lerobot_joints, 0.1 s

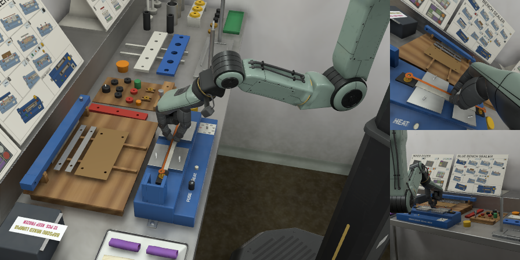R joints -66 -5 118 -21 -82 33, 309 380 95, 1 0 -100, 86 50 1, 0, tips 19 48 149, 22 66 150, 8 54 76, -13 52 68. Torso joints 798. Base. Camera -379 912 855, 57 -50 -65, -63 -77 4
{"j1.pos": -66.4, "j2.pos": -5.3, "j3.pos": 118.5, "j4.pos": -21.3, "j5.pos": -82.2, "j6.pos": 33.2, "grip.pos": 0, "thumb_x.pos": 18.8, "thumb_y.pos": 47.6, "thumb_z.pos": 148.5, "index_x.pos": 22.0, "index_y.pos": 65.9, "index_z.pos": 150.0, "middle_x.pos": 8.3, "middle_y.pos": 53.8, "middle_z.pos": 76.2, "ring_x.pos": -13.4, "ring_y.pos": 52.1, "ring_z.pos": 67.7, "t1.pos": 798.3, "forward.pos": 0.0, "left.pos": 0.0, "turn_left.pos": 0.0}

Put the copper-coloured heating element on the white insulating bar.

{"j1.pos": -66.7, "j2.pos": -5.4, "j3.pos": 118.4, "j4.pos": -21.4, "j5.pos": -82.1, "j6.pos": 33.5, "grip.pos": 0, "thumb_x.pos": 21.1, "thumb_y.pos": 60.5, "thumb_z.pos": 144.2, "index_x.pos": 24.1, "index_y.pos": 53.7, "index_z.pos": 145.5, "middle_x.pos": 8.2, "middle_y.pos": 53.4, "middle_z.pos": 76.4, "ring_x.pos": -13.4, "ring_y.pos": 52.2, "ring_z.pos": 67.7, "t1.pos": 798.3, "forward.pos": 0.0, "left.pos": 0.0, "turn_left.pos": 0.0}
